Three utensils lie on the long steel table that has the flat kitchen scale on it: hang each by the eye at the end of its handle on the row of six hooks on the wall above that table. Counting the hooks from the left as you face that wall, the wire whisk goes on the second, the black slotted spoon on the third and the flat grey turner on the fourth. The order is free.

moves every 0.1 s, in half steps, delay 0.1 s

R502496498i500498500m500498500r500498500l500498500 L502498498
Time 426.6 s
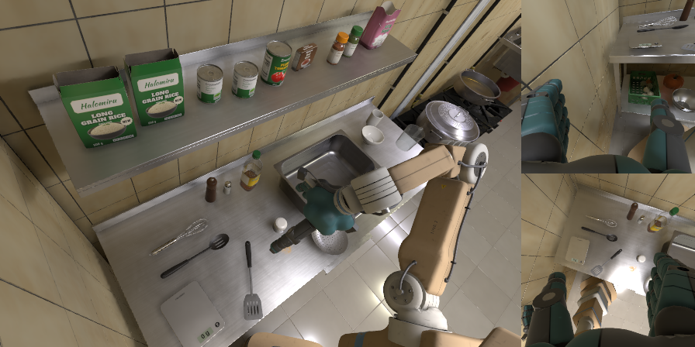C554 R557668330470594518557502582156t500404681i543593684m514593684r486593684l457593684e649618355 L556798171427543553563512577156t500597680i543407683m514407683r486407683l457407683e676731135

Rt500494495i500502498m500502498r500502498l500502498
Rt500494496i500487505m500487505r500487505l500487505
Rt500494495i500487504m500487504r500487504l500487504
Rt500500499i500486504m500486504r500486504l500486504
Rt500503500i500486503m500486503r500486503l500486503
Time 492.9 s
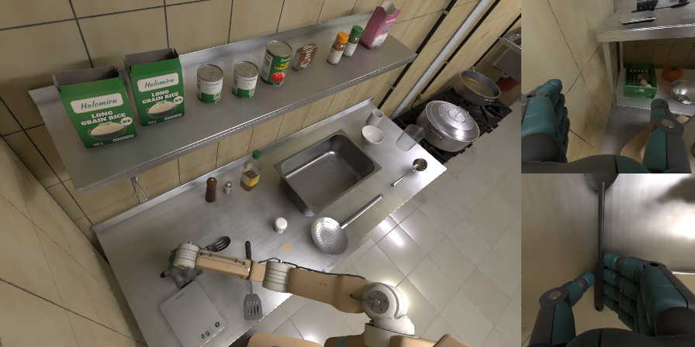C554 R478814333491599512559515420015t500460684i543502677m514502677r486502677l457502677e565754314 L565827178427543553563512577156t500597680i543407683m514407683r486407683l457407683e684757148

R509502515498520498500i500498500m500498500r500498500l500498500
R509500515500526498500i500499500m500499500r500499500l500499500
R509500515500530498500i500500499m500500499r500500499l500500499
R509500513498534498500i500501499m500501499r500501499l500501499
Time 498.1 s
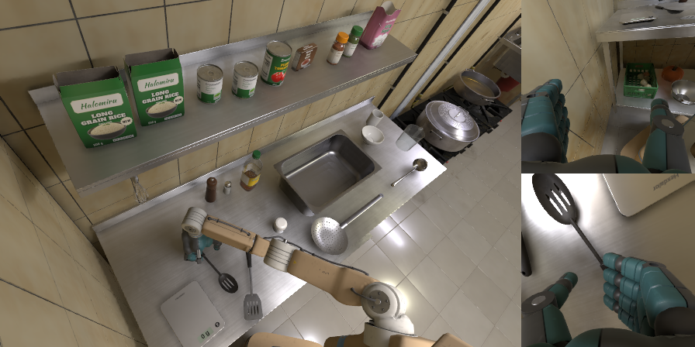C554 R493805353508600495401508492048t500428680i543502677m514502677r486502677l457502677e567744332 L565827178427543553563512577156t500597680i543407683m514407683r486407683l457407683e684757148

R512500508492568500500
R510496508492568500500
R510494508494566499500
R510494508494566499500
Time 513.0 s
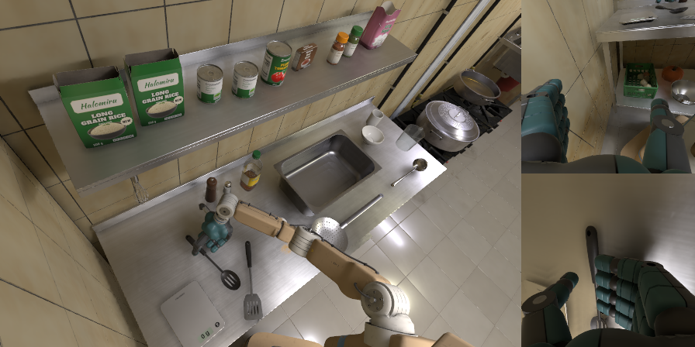C554 R501812363477594475566534567035t500429681i543489666m514489666r486489666l457489666e593751348 L565827178427543553563512577156t500597680i543407683m514407683r486407683l457407683e684757148

R504500499497500505500
hold
hold
R502496498
R500500498500498500500
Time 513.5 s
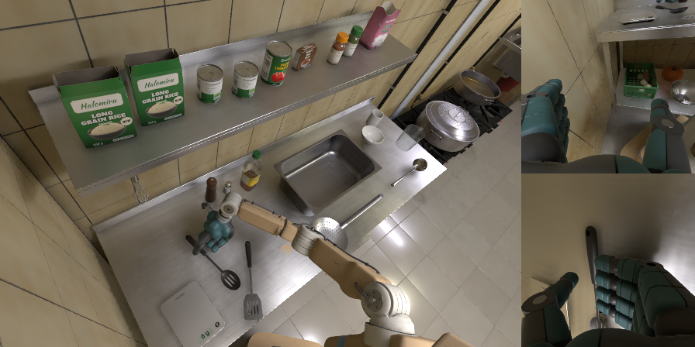C554 R501812363474593473565537567035t500429681i543489666m514489666r486489666l457489666e595752349 L565827178427543553563512577156t500597680i543407683m514407683r486407683l457407683e684757148

R498504500500496500500
R498506500500494500500
R498506498500494500500
R498506498500494500500
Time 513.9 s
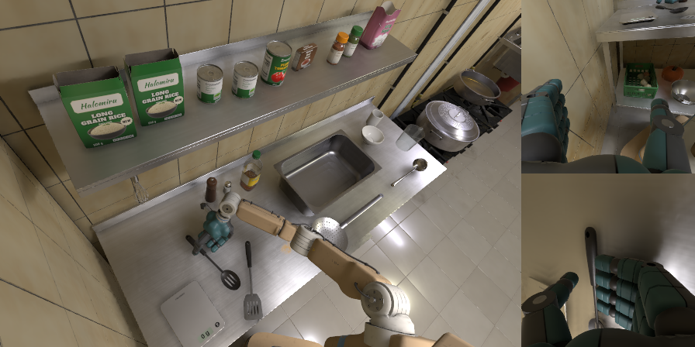C554 R501814363475593472563538568035t500429681i543489666m514489666r486489666l457489666e593751348 L565827178427543553563512577156t500597680i543407683m514407683r486407683l457407683e684757148

R498506500500494500500
R498504500
R500506498
R499506496
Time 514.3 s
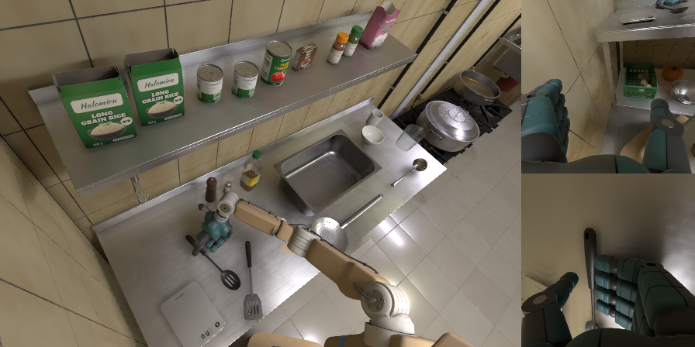C554 R500816364476593471560538571035t500429681i543489666m514489666r486489666l457489666e590750347 L565827178427543553563512577156t500597680i543407683m514407683r486407683l457407683e684757148

R499506494
R499504494
R499506494
R499506494
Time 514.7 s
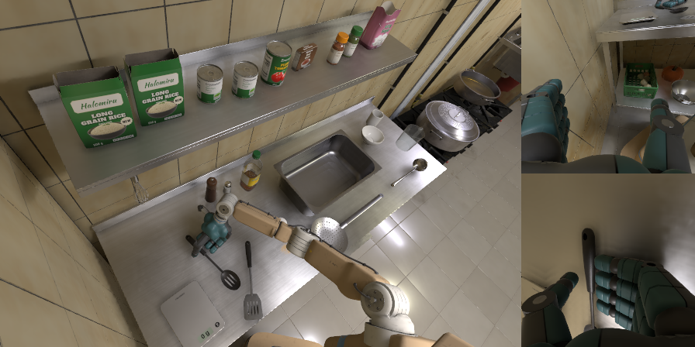C554 R499818363476593471560538571035t500429681i543489666m514489666r486489666l457489666e589751346 L565827178427543553563512577156t500597680i543407683m514407683r486407683l457407683e684757148

R499506494
R499504494
R504496497i500501501m500501501r500501501l500501501
Ri500501502m500501502r500501502l500501502
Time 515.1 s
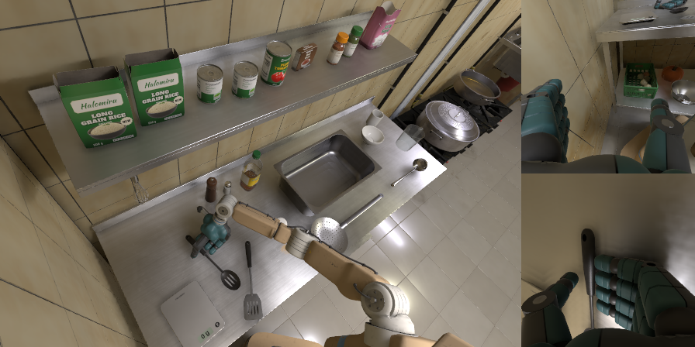C554 R499820362476593471560538571035t500429681i543489665m514489665r486489665l457489665e589752345 L565827178427543553563512577156t500597680i543407683m514407683r486407683l457407683e684757148

hold
Ri500501502m500501502r500501502l500501502
Ri500501501m500501501r500501501l500501501
hold
Ri500501500m500501500r500501500l500501500
R502500498i500501499m500501499r500501499l500501499
R502502498
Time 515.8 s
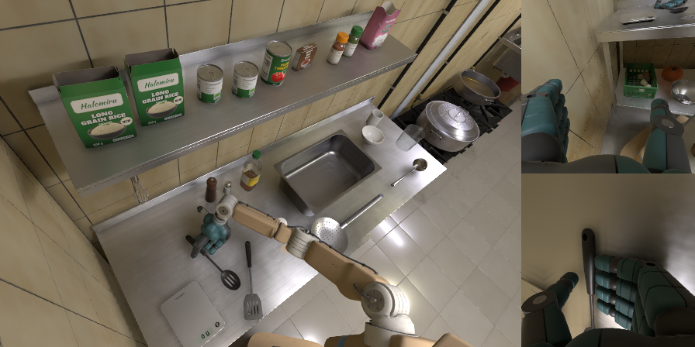C554 R499819363476593471560538571035t500429681i543490667m514490667r486490667l457490667e589751345 L565827178427543553563512577156t500597680i543407683m514407683r486407683l457407683e684757148

hold
hold
Rt500509500i500502501m500502501r500502501l500502501
Rt500513501i500502502m500502502r500502502l500502502
Rt500513501i500501502m500501502r500501502l500501502
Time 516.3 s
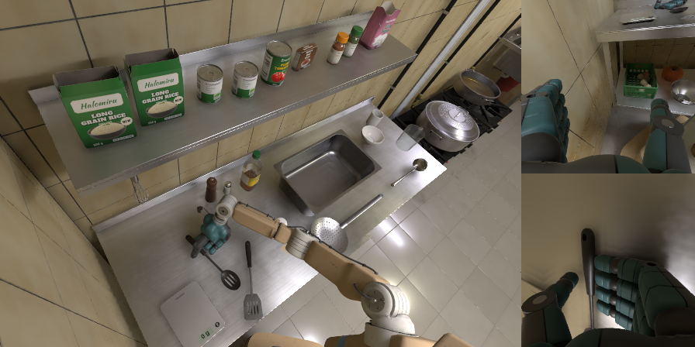C554 R499820362476593471560538571034t500430681i543490665m514490665r486490665l457490665e589751345 L565827178427543553563512577156t500597680i543407683m514407683r486407683l457407683e684757148

R504500499t500513500i500499501m500499501r500499501l500499501
Rt500513500i500499501m500499501r500499501l500499501
Rt500513500i500499501m500499501r500499501l500499501
Rt500513499i500501501m500501501r500501501l500501501
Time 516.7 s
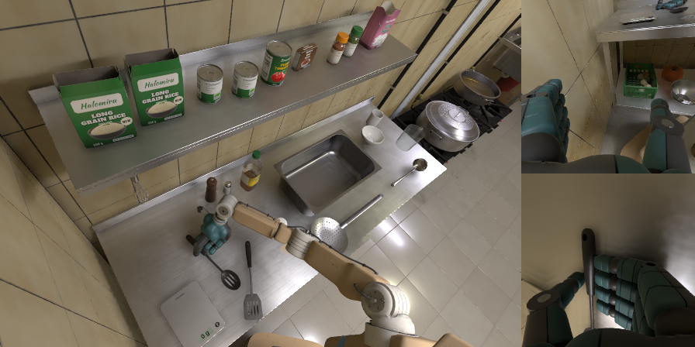C554 R499820363476593471560538571019t500444681i543489666m514488666r486489666l457489666e589751345 L565827178427543553563512577156t500597680i543407683m514407683r486407683l457407683e684757148

Rt500513499i500502502m500502502r500502502l500502502
Rt500513499i500503501m500503501r500503501l500503501
Rt500513499i500503501m500503501r500503501l500503501
Rt500513498i500503500m500503500r500503500l500503500
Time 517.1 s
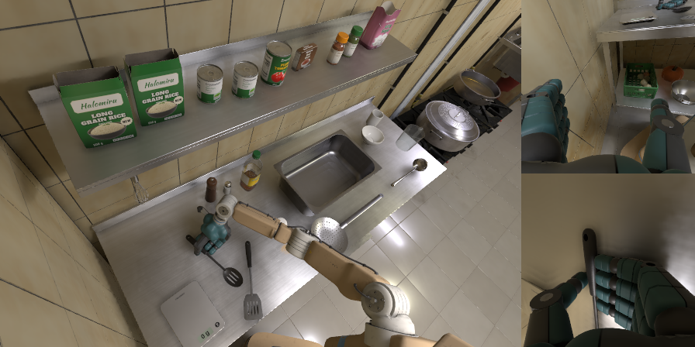C554 R499819362475592471560538570014t500450681i543490667m514490667r486490667l457490667e589751345 L565827178427543553563512577156t500597680i543407683m514407683r486407683l457407683e684757148

Ri500501500m500501500r500501500l500501500
R506500501i500500499m500500499r500500499l500500499
R506484501i500498499m500498499r500497499l500498499
R504460501i500497500m500497500r500497500l500497500
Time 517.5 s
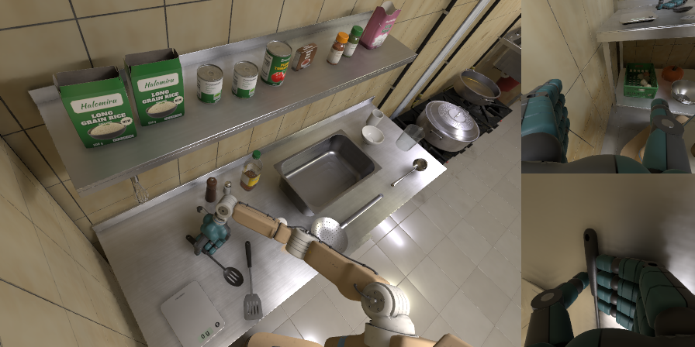C554 R498819362475592471560538570013t500452681i543492666m514492666r486492666l457492666e589751345 L565827178427543553563512577156t500597680i543407683m514407683r486407683l457407683e684757148

R498430500500500502500
R492412502501502504500
R485400507502504508500i500496499m500496499r500496499l500496499
R478398512502504512500i500495497m500495497r500495497l500495497
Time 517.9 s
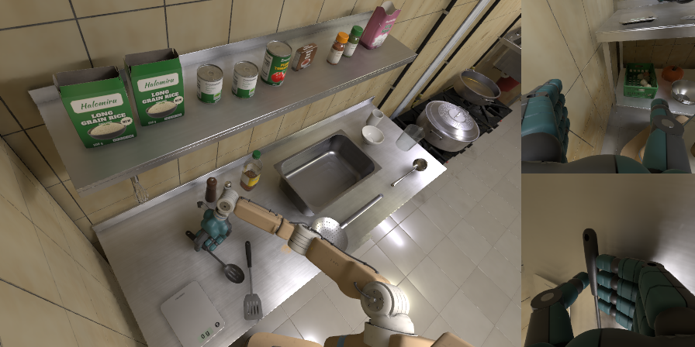C554 R498807363474592472560538570013t500452681i543491668m514491668r486491668l457491668e591749349 L565827178427543553563512577156t500597680i543407683m514407683r486407683l457407683e684757148

R471396518503506516500i500494496m500494496r500494496l500494496
R467396519502508520500
R469396518502508520500
R472398516502508518500
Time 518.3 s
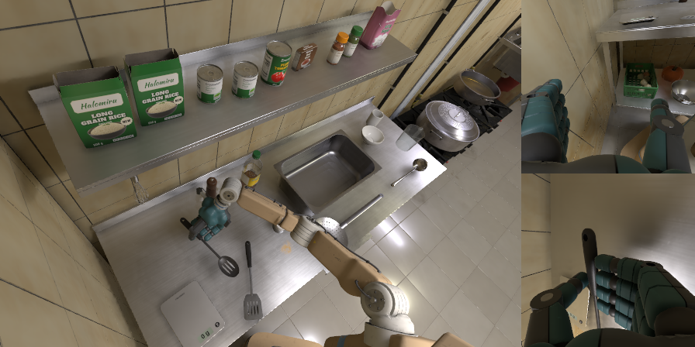C554 R490783368460589476559544568012t500451681i543489666m514489666r486489666l457489666e592739356 L565827178427543553563512577156t500597680i543407683m514407683r486407683l457407683e684757148

R472394516502508520500
R476394515502508520500
R478394514502510520500
R478394514502512520500
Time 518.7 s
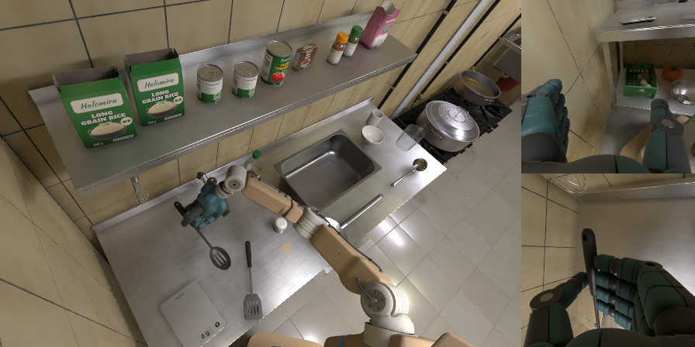C554 R484761372447582481556551565012t500451681i543489666m514489666r486489666l457489666e593731361 L565827178427543553563512577156t500597680i543407683m514407683r486407683l457407683e684757148

R480396512502512520500
R482394510502510522500
R481392506503508524500
R482392503503508524500
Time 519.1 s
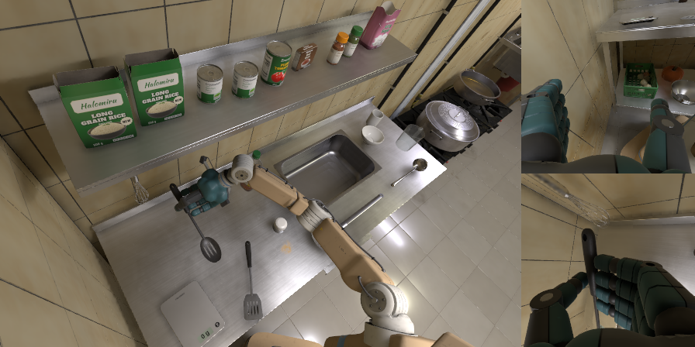C554 R479741375435575486553558562012t500451681i543489666m514489666r486489666l457489666e594725363 L565827178427543553563512577156t500597680i543407683m514407683r486407683l457407683e684757148

R483392507500508522500
R480396514500506520500
R473412528501504516500
R467432537502504512500
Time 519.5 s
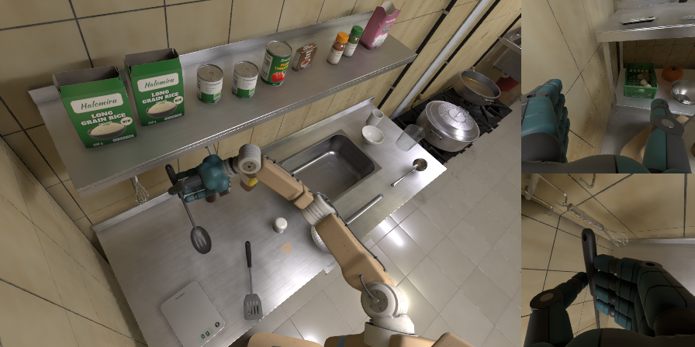C554 R474719378423564491547565560012t500451681i543489666m514489666r486489666l457489666e594717365 L565827178427543553563512577156t500597680i543407683m514407683r486407683l457407683e684757148

R465458540
R470480534
R480492522500500502500
R492496512
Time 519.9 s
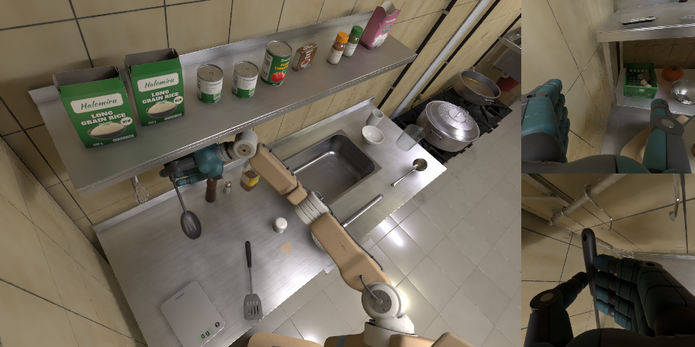C554 R467709386420560492544567559012t500451681i543489666m514489666r486489666l457489666e584711362 L565827178427543553563512577156t500597680i543407683m514407683r486407683l457407683e684757148

R501496504
R502496500
hold
hold
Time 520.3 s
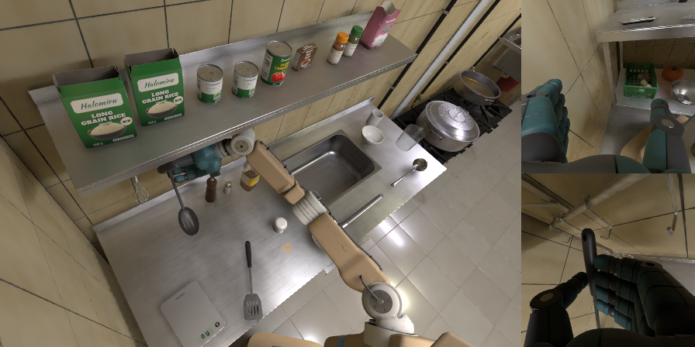C554 R465709388420559492544567560012t500451681i543489666m514489666r486489666l457489666e583710361 L565827178427543553563512577156t500597680i543407683m514407683r486407683l457407683e684757148

hold
hold
hold
hold
hold
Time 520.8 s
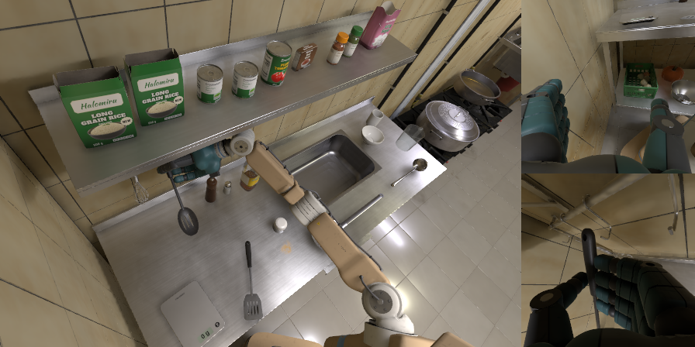C554 R465709388420559492544567560012t500451681i543489666m514489666r486489666l457489666e583710361 L565827178427543553563512577156t500597680i543407683m514407683r486407683l457407683e684757148

hold
R505494495
hold
R504496497
hold
R502492498498500500500
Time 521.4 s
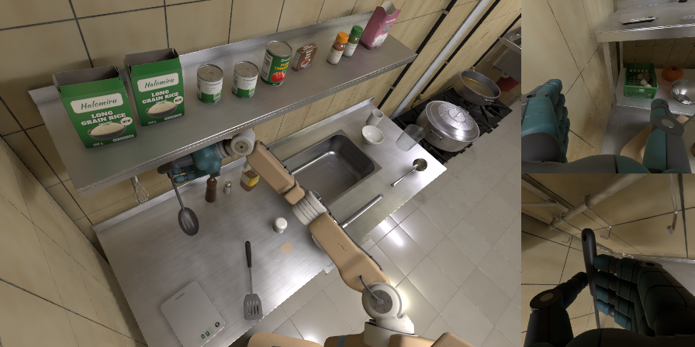C554 R465709388420559492544567560012t500451681i543489666m514489666r486489666l457489666e583710361 L565827178427543553563512577156t500597680i543407683m514407683r486407683l457407683e684757148

R503488495
R506488497500498498500
R509492502499496496500
R509494504497496494500
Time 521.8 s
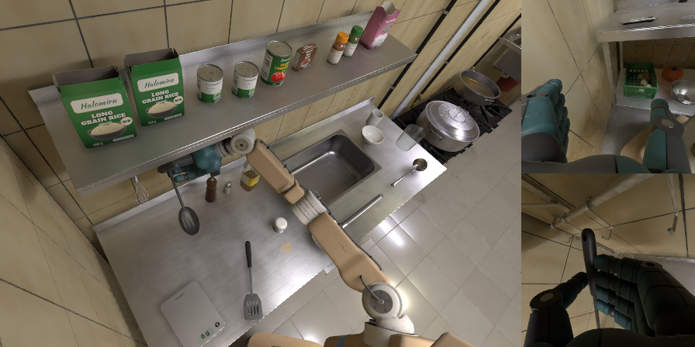C554 R466708388421560491544567560012t500451681i543489666m514489666r486489666l457489666e582709361 L565827178427543553563512577156t500597680i543407683m514407683r486407683l457407683e684757148

R509496506497496494500
R509496504497496494500
R509496504497494494500
R509494504499494494500
